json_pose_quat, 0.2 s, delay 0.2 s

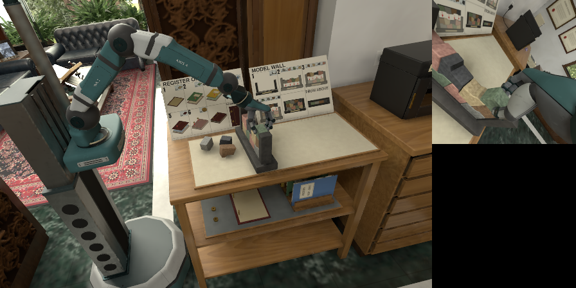R 712 -145 174, 1 -19 -98, 100 2 1, 32, tips 15 22 124, 24 69 125, 7 68 126. Base. Camera 411 -934 733, 12 80 -59, 97 -22 -11
{"arm": {"position": [0.712, -0.145, 0.174], "rotation": [0.071, 0.695, 0.712, -0.066], "gripper": 0.032, "thumb": [0.015, 0.022, 0.124], "index": [0.024, 0.069, 0.125], "middle": [0.007, 0.068, 0.126]}, "base": [0.000, 0.000, 0.000]}

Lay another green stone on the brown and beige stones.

{"arm": {"position": [0.712, -0.145, 0.171], "rotation": [0.071, 0.695, 0.713, -0.065], "thumb": [0.015, 0.021, 0.124], "middle": [0.007, 0.069, 0.125]}}
